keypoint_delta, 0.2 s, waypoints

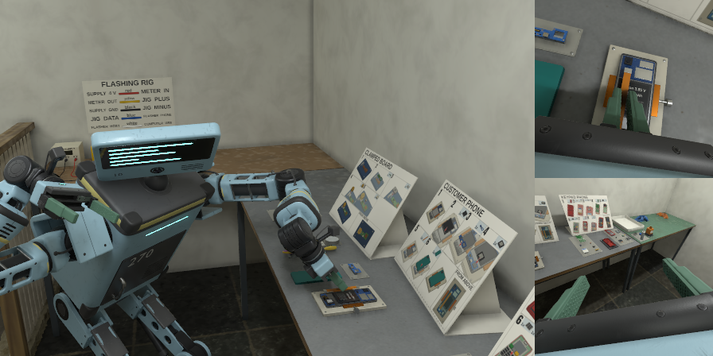R -363 369 971, 82 30 -48, -38 -35 -86, 110. L 185 694 1257, 60 79 12, 19 1 -98, 10. Base. Camera 1540, -1 29 96, 100 3 0

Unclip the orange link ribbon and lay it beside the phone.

R500500500 L492494518499500509502500490 B500500500
